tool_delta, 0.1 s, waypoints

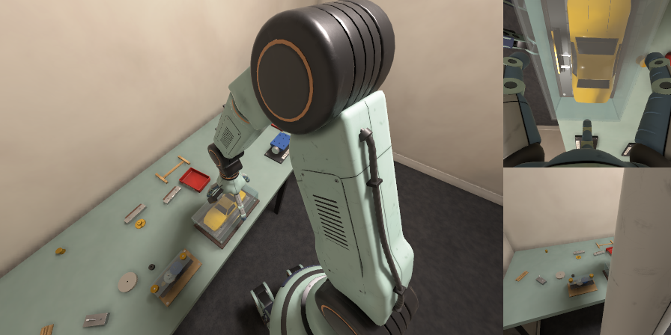R -67 625 338, 1 100 -1, -43 1 90, 142, tips 0 -92 140, 80 47 141, -78 45 142. Base. Camera 697, 0 80 61, 100 0 0

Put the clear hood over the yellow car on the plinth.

R500500499500502500500t500501500i500500500m500500500 B500500500
